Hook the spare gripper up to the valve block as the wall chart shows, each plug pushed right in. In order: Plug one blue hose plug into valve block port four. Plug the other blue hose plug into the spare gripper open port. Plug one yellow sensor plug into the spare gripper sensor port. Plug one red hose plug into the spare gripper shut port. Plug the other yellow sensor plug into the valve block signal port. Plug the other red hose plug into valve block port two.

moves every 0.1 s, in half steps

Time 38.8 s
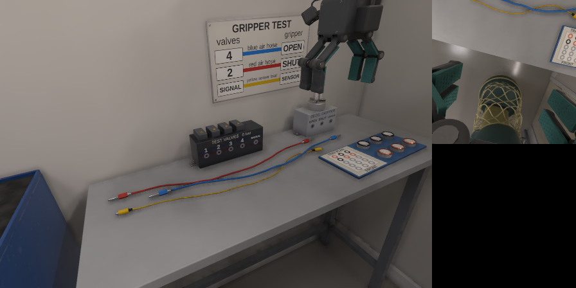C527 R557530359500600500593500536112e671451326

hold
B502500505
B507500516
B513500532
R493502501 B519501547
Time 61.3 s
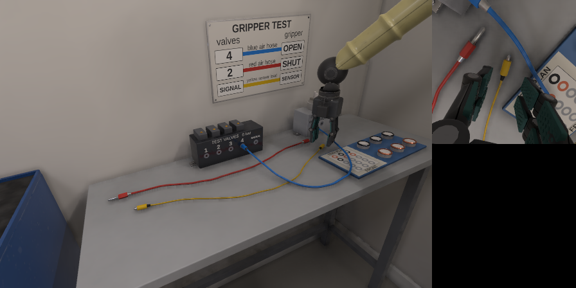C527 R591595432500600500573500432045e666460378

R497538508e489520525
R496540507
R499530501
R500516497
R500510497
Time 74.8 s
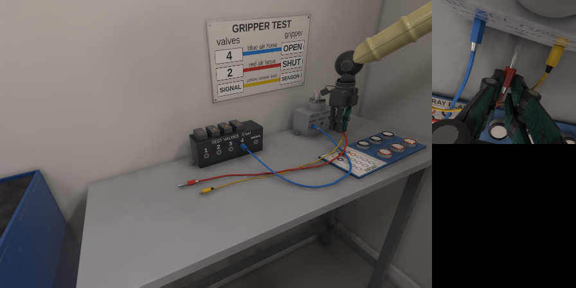C527 R613594451501600499592500539014e690472385

R489502517
R493498516
R493498516500500500500
R490500518e494512514
R489498523
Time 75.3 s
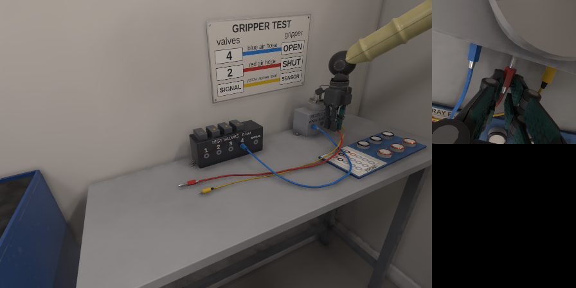C527 R610594456501600498592500539014e687474389

R490498521
R490498524
R489500523
R490498524
R490498524
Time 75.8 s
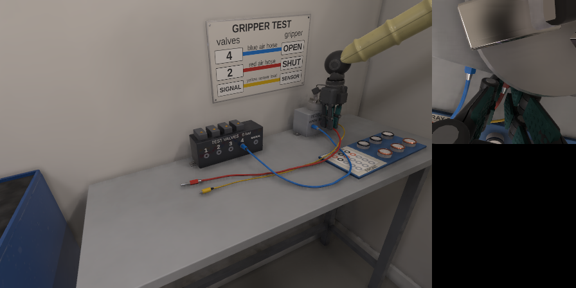C527 R609594460501600497592500539014e685476392

R490498521
hold
hold
R499498504
R500498497
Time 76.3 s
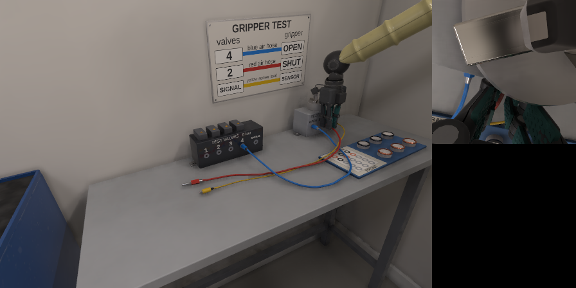C527 R609595461501600498592500539014e684476392

R501498496
hold
R499496496
hold
R499496496500500500531
hold
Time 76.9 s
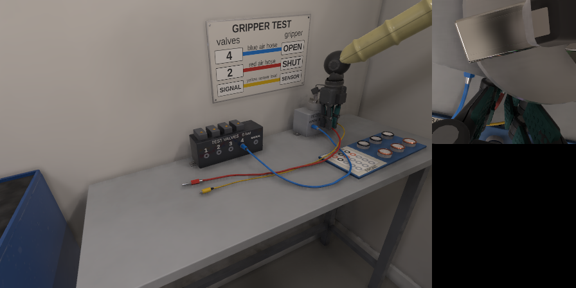C527 R609595461501600498592500539018e684475391

hold
hold
R500496497
R501474490e516492487
R496452479501496501500
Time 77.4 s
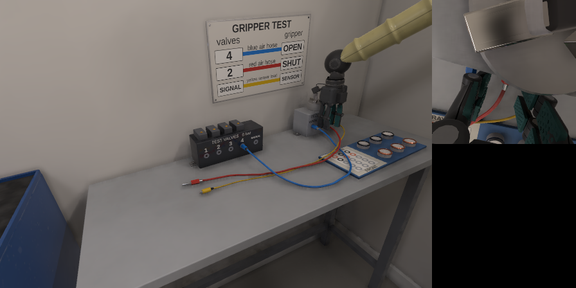C527 R609593460501600498592500539045e686475390

R468452462504486501500
R436468448503476500500e479480487
R414488442500470500500e465490501
R408498445500468500500e453496507
R408502445500468500500e448498510
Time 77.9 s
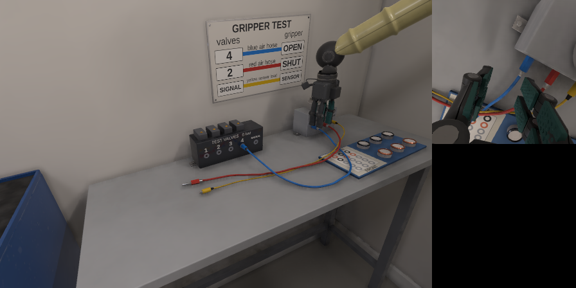C527 R592585447500600500581500558045e680470387

R407500443500468500500e445498510
R405498442499466501500e445500510
R408500442499466501500e443502508
R408502442499468501500e441502508
R407502443499468501500e438504508
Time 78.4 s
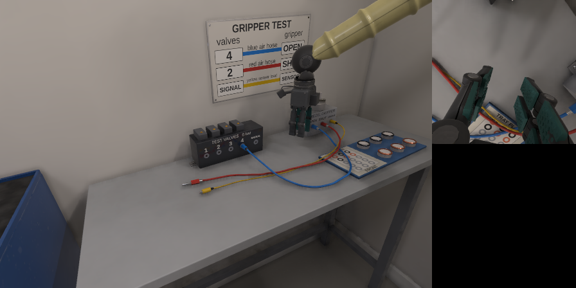C527 R567586432501600500560499580045e663470389

R407500443499466501500e438506506
R407500443500466503500e436506504
R407500443500468503500e434508504
R407500443500468500500e431510501
R407500443500468500500e428512501
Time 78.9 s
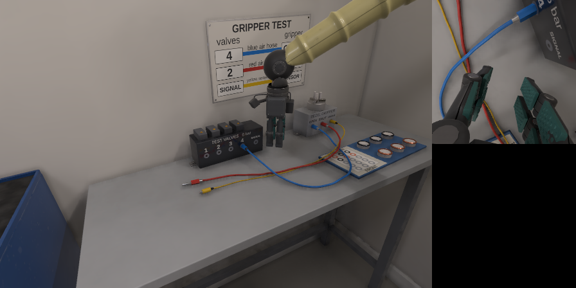C527 R542586417501600500532499595045e644471390

R407500443499468501500
R410502443499466501500
R408502445500466503500
R407500443500468503500e429520494
R407500443499468501500e426524494
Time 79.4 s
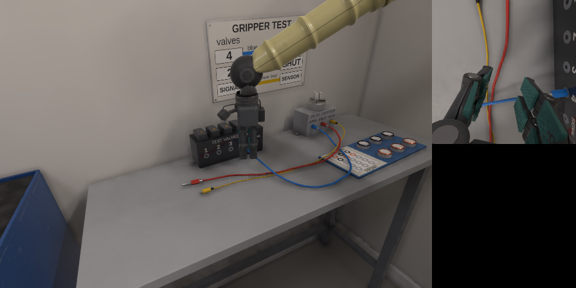C527 R517586401501600500502500600045e624475388

R408502445500468500500e425524490
R408504445501468501500e425526487
R414514448500468503500
R425526453499468501500
R451540470499474501500
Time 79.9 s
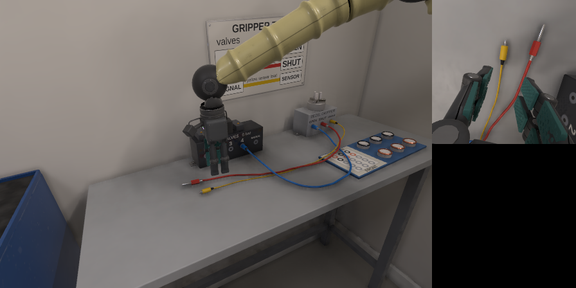C527 R493589387501600500472500596045e603483385

R476544484500484503500
R494526497500492503500
R500508500
hold
hold
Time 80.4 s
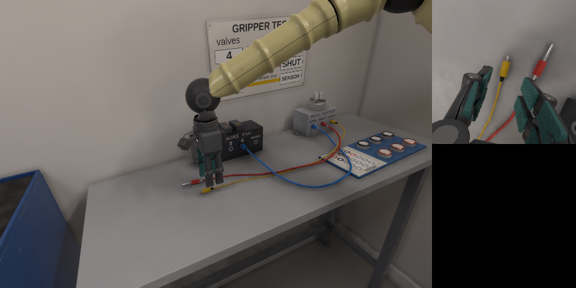C527 R490595385500600500464500593045e599486386

R503520497500496500483
R504540493500494500500
R501542493500494500500e490518510
R501530496e492514508
R501518499e494510506
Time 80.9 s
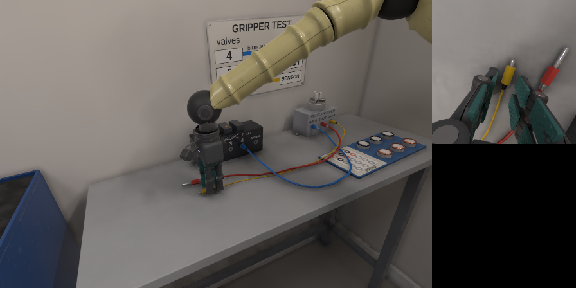C527 R491603384500600500460500592028e597489387

R500512500
hold
hold
R501502499500500500473
hold
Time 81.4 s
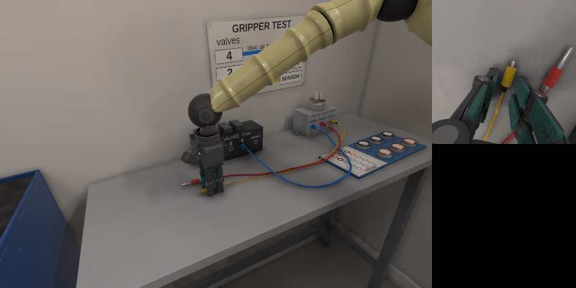C527 R491604384500600500461500592022e597490388

hold
R499500499
R499496499500502500500
R499472499500510500500
R501446501500518500500
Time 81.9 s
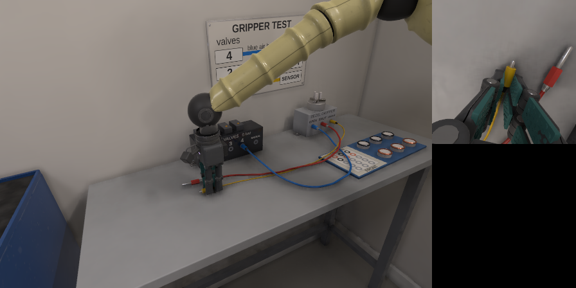C527 R491603384500600500463500593012e597488387

R517430509500532500500
R534432520500546500500e541452485
R557454534500556500500e554454492
R575480544499562499500e559458494
R585496548499566499500e561462493
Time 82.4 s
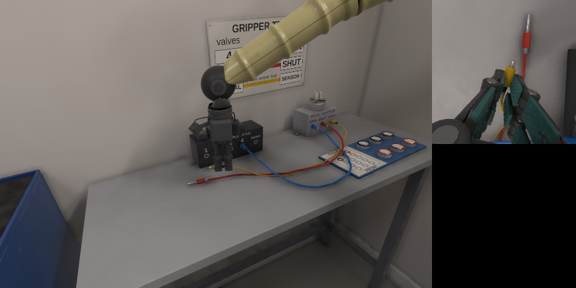C527 R502589391499600500507500600012e609476383

R586498550501566499500e558462490
R588498551501564499500
R588496551499564499500
R586498550499564499500
R585500551500564497500
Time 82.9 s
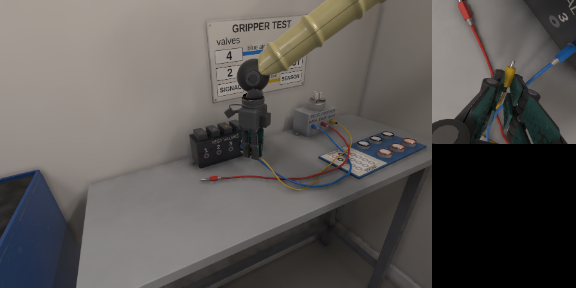C527 R526589405499600499563501578012e625467380

R582502551501564499500e540474483
R575508550501560499500e533480487
R549520544501546499500e510494496
R521528533500528497500e490506504
R503522517500512497500e486506503
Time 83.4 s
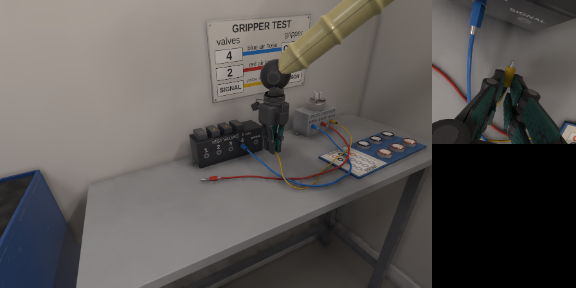C527 R542593417500600500591500541012e631464379

R499506504500504500500
hold
hold
hold
R489502514
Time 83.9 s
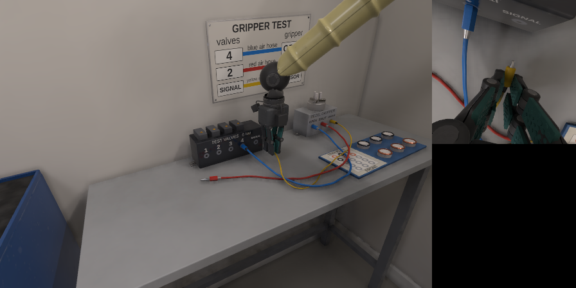C527 R542594417500600500592500539012e630464379

R480502528497500500500
R474506534494500497500
R477506531
R484502524
R491496517500500500500
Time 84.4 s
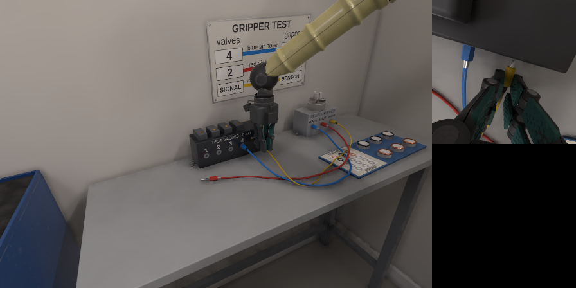C527 R536595425502600497592500539012e626469383

R494498514
R494500514
R496500507
hold
hold
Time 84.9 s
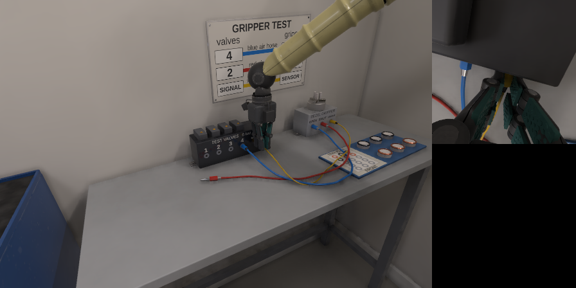C527 R535594427502600496592500539012e625471385

R496500507
R494498511
R494498514
R493500516
R491500517
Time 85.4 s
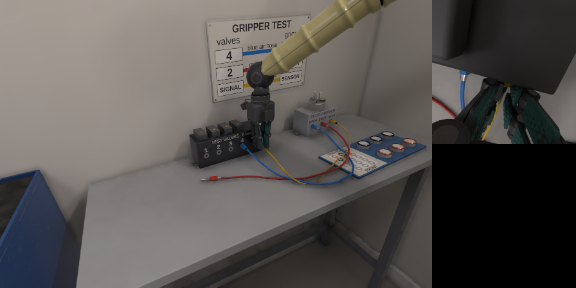C527 R535594429502600496592500539012e624472386

R494500514
R494498514
hold
hold
R499500504e507498501
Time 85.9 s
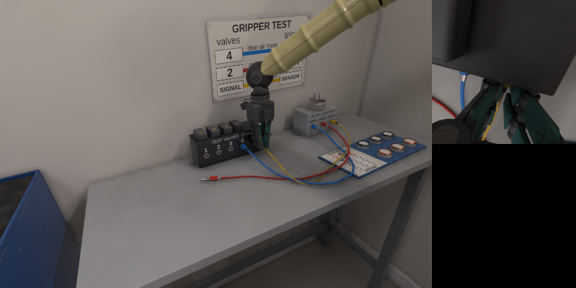C527 R535594429502600495592500539012e624472386

R501500496
hold
R501498496
hold
hold
R501498496500500500533
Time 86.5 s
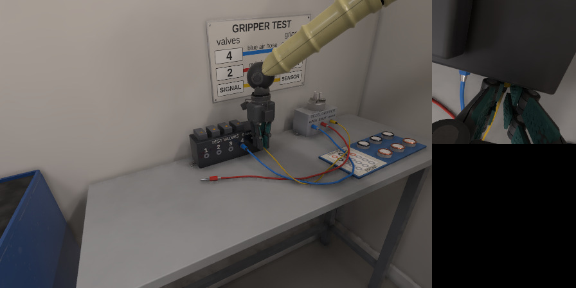C527 R535595429502600497592500539012e625472386

hold
hold
hold
hold
hold
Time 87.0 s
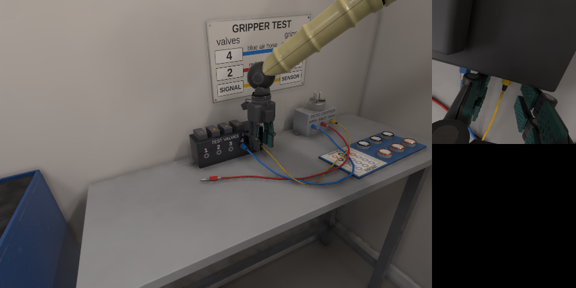C527 R535594429502600497592500539045e625471385

R500488494
R501466487501498501500
R489454475504486501500
R466458458506468503500
R441476446504454501500
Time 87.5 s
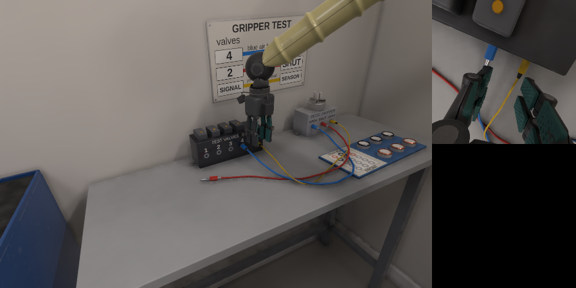C527 R530586422500600500585500553045e626467382

R428492445501446501500e469516506
R422502445500440500500e463528514
R422504445500440500500e458530514
R422502445500440500500
R421502443500440500500
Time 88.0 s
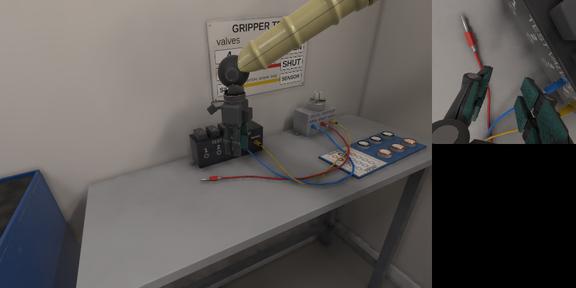C527 R509586407501600501544499590045e615473383

R427512446499442501500
R435526455499442501500
R453538467499450501500
R473542482499464501500e479534518
R492532492500480503500e493524516
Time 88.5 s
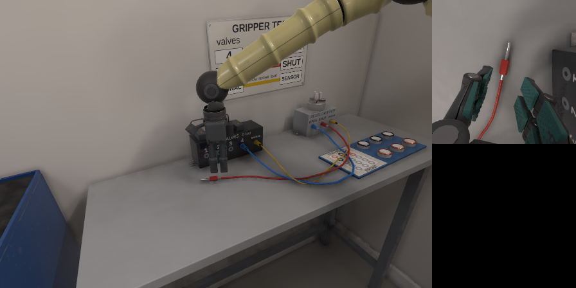C527 R496594398501600500501500600045e604482386

R500514497e500510508
R501502499500500500500e501502504
R500498500
hold
R501512499500496500483
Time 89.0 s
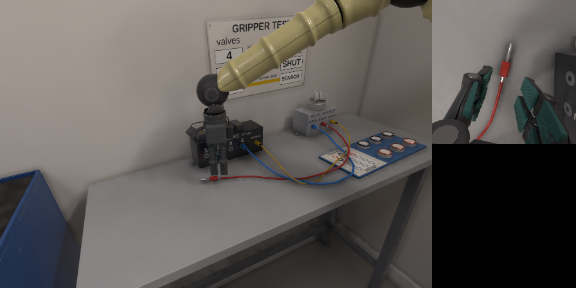C527 R496595398500600500500500600045e604484387

R501530496500490500500
R500540494500488500500
R500536497
R500524497
R499514499
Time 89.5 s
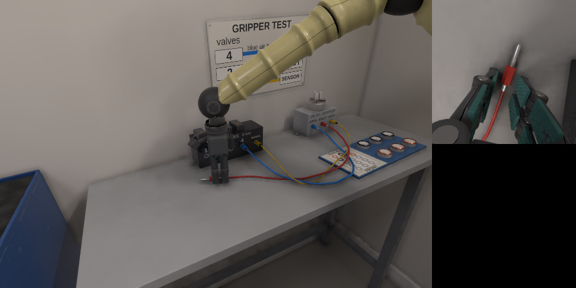C527 R497604397500600500493500600028e601487388

R500508500
hold
hold
R500502500500500500473
hold
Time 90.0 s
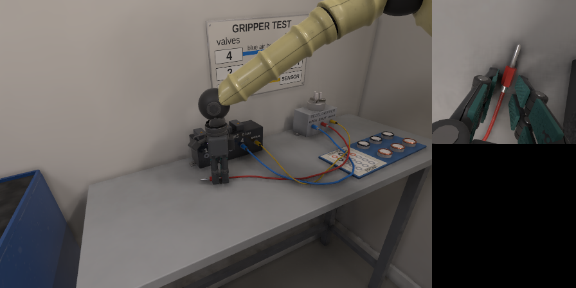C527 R497604397500600500493500600023e601487388

hold
hold
hold
hold
R500490497500510500500
R500472497500528500500
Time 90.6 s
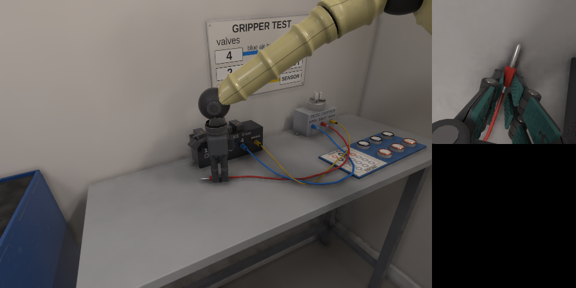C527 R497603397500600500499500600014e601487388

R501456499500544500500e507470476
R506452500500554500500e509464472
R511460503500560500500e507460467
R518472504500562500500e506462466
R525484506499562499500e506468469
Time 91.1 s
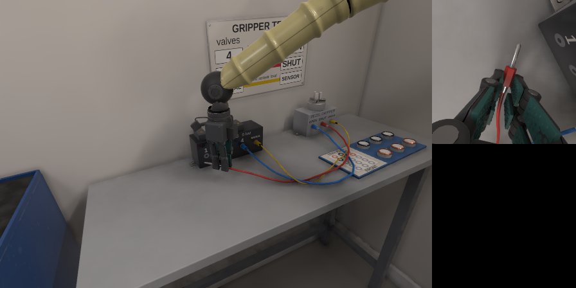C527 R500593398500600500550500586014e603477380

R530492507499562499500e506468469
R528498509501562499500e504470470
R528498509501560499500
R523500511500554500500
R510504518500544500500
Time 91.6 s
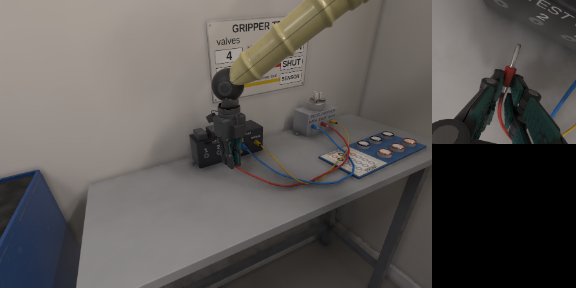C527 R507593401500600500588500548014e604470372

R503506517500530500500
R499504510500514500500
hold
R501498499
hold
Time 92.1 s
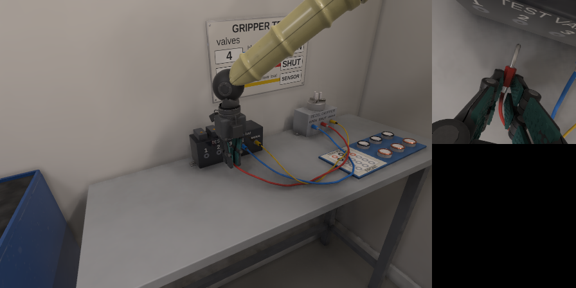C527 R507594402500600500592500539014e602470371

R493502504
R482506516
R477506520
R486504517
R493500516
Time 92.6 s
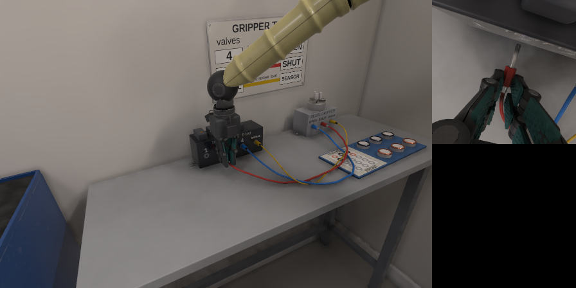C527 R503595406500600500592500539014e600473373

R493498516
R491500517
R490500521
R490498521
R490498524
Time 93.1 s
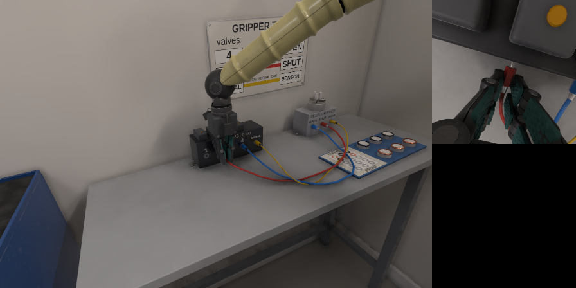C527 R501595411500600499592500539014e598475375

R490500524
R490500521
R487500524e499510510
R489500525
R491498517
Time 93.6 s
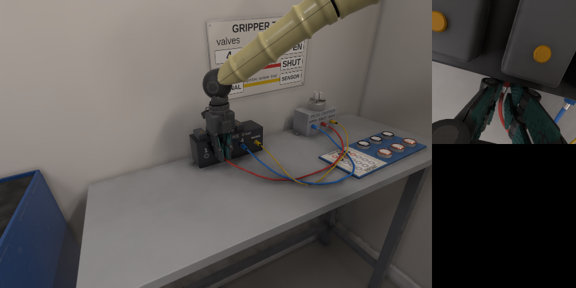C527 R500595414501600499592500539014e597478377

hold
hold
R497498506
R500498497
R501498496
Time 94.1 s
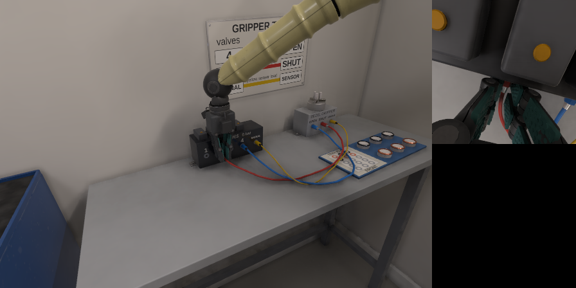C527 R500595414500600500592500539014e598477377

R501498496
hold
hold
R501498496500500500531
hold
R500498497
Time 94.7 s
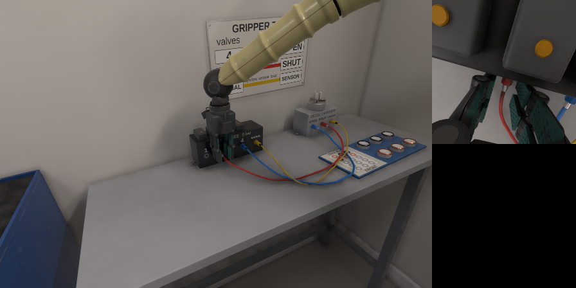C527 R500595414500600500592500539042e598477376

hold
R500488497
R503466492
R507442482
R513430470
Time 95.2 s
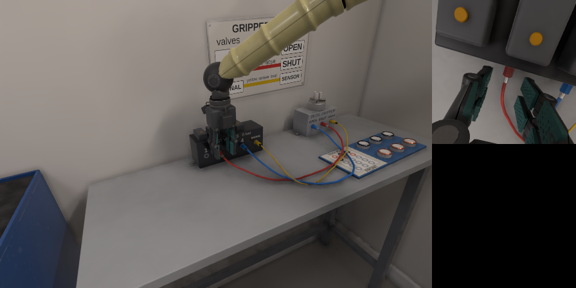C527 R501588412500600500592500539045e600473374

R518426459e535456470
R524430445e540452466
R527434436e541450462
R527434431e542450458
R528436432e541454456
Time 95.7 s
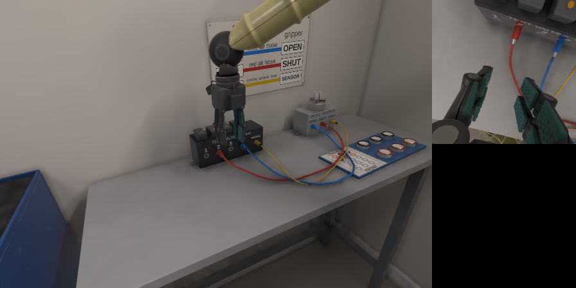C527 R507570397499600500592500539045e611460364

R528440435e540458458
R524448445e535466465
R518460456e527476473
R511476472e516486484
Re506496494
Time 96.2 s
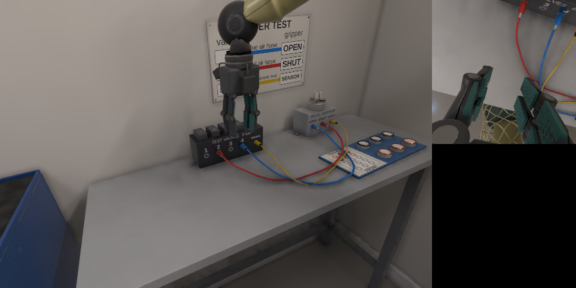C527 R513557384500600500592500539045e619451355

hold
hold
hold
hold
hold
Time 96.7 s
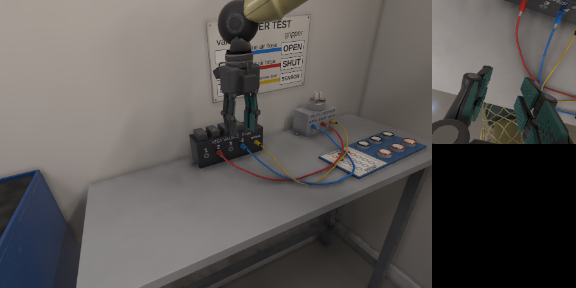C527 R513557384500600500592500539045e619452355

hold
hold
hold
hold
hold
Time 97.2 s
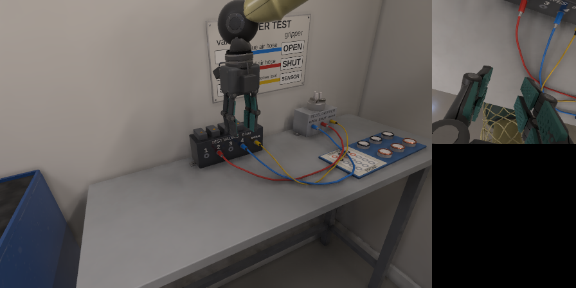C527 R513557384500600500592500539045e619452355

done
